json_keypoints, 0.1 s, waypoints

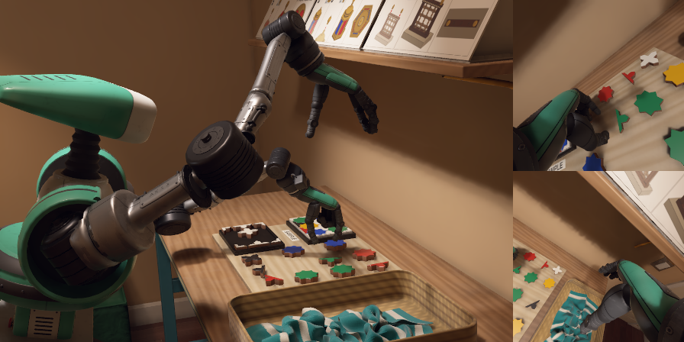R 585 -76 388, 0 0 -100, 100 0 0, 96, tips 15 -12 123, 21 106 124, 4 106 125, -13 107 122, -28 104 102. L 635 213 71, 0 0 -100, -100 -6 0, 22, tips 15 -21 124, 15 -72 125, 6 -44 74, -10 -40 66, -22 -39 60. Base. Camera 148 -1398 636, 19 95 -23, 98 -21 -6
{"right": {"points": [585.2, -76.1, 507.7, 527.0, -76.2, 387.8, 643.0, -76.2, 387.6], "thumb": [14.9, -12.0, 123.1], "index": [21.1, 105.6, 124.2], "middle": [3.9, 106.3, 125.3], "ring": [-12.6, 106.7, 121.6], "little": [-28.2, 104.4, 102.2]}, "left": {"points": [635.6, 213.0, 190.6, 614.4, 211.9, 70.6, 656.1, 214.4, 70.5], "thumb": [14.6, -21.0, 124.1], "index": [14.9, -72.0, 125.1], "middle": [5.9, -43.5, 73.7], "ring": [-9.9, -40.3, 66.1], "little": [-21.7, -39.5, 59.5]}, "base": [0.0, 0.0, 0.000]}

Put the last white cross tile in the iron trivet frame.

{"right": {"points": [585.2, -76.4, 507.3, 527.1, -76.4, 387.3, 643.1, -76.4, 387.2]}, "left": {"points": [670.9, 151.4, 190.0, 650.8, 154.0, 69.9, 692.2, 148.5, 70.1], "thumb": [14.9, -20.3, 124.4], "index": [14.7, -71.8, 125.0], "middle": [6.8, -43.7, 73.4], "little": [-21.5, -39.3, 58.9]}, "base": [0.5, -0.2, 0.000]}
